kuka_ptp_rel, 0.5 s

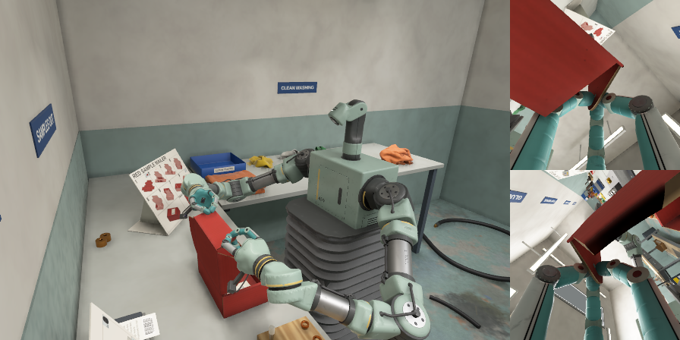R joints 52 38 -35 93 -69 70 -5, 535 -77 241, 5 100 -2, -95 4 -31, 0, tips 0 -8 143, 7 5 144, -6 0 142. L joints 55 44 -42 94 -59 63 -8, 533 95 242, 9 -100 -2, 95 8 31, 0, tips 0 8 144, 7 -6 144, -6 -1 143. Torso joints 276. Base. Camera 831 783 701, -44 -83 -33, -89 46 2

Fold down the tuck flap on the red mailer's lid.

R: PTP_REL {A1 2.69, A2 0.83, A3 -2.61, A4 -0.27, A5 -5.77, A6 3.44, A7 -16.87}
R: GRIP(6.9)
L: PTP_REL {A1 2.80, A2 0.21, A3 -2.10, A4 -0.44, A5 -7.44, A6 3.94, A7 -15.29}
L: GRIP(9.3)
